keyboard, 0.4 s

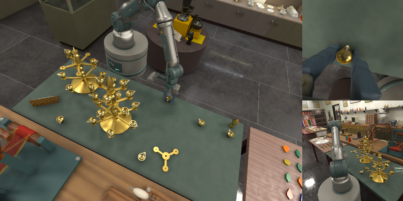R 176 863 654, -2 100 1, -91 -3 41, 36. Base. Camera 878, 7 81 59, 100 -9 0

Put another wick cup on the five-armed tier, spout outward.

> a12 r31 s2 x3
